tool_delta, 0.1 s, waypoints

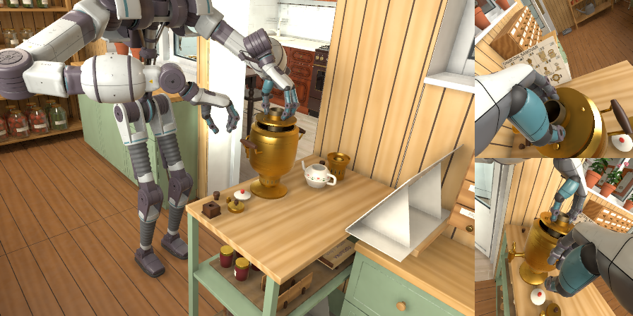R -31 438 1158, 22 96 18, 97 -24 8, 25, tips 22 35 154, 33 81 155, 9 81 155. L 160 388 1203, -2 100 -4, -83 1 56, 53, tips 21 -21 153, 34 -94 154, 9 -95 154. Base. Camera 708, 2 43 90, 100 -5 0

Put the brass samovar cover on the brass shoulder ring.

R500500500500500500501t500500500i500500500m500500500 L499501516500502500486t503464491i498519496m500516496 B501500500
